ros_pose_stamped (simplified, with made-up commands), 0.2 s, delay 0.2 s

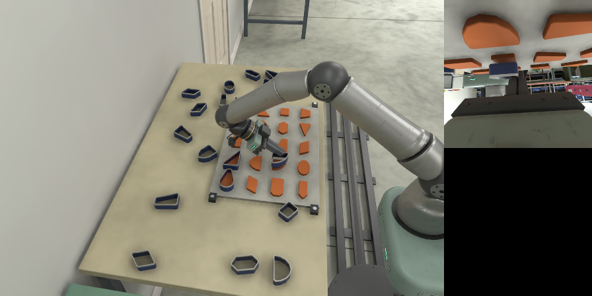R 456 -192 57, -80 0 -61, 0 -100 1, 1. Base. Camera 449 691 915, 17 -70 -69, -98 -18 -5
pose: {position: {x: 0.4560, y: -0.1921, z: 0.0572}, orientation: {x: 0.896, y: 0.000, z: -0.444, w: 0.003}}
gripper: {position: 0.0013}
base: {forward: 0.0000, left: 0.0000, turn_left: 0.000}

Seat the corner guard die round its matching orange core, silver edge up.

pose: {position: {x: 0.4561, y: -0.1916, z: 0.0499}, orientation: {x: 0.896, y: 0.001, z: -0.444, w: 0.003}}
gripper: {position: 0.0004}
